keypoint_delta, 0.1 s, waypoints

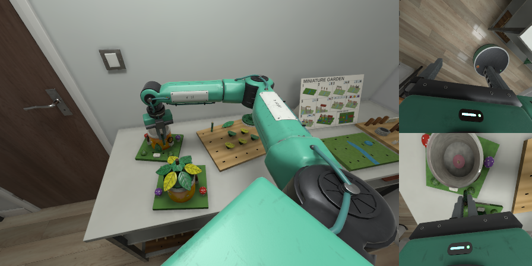R -167 459 484, 0 100 -1, 93 0 37, 11. L -583 281 -151, 0 100 0, 79 0 61, 110. Base. Head -38 42. Camera 594, 0 67 74, 100 0 0

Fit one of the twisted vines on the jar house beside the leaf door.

R487547498509501503488501498 L501499500499501500499501500 B500500500 E502500
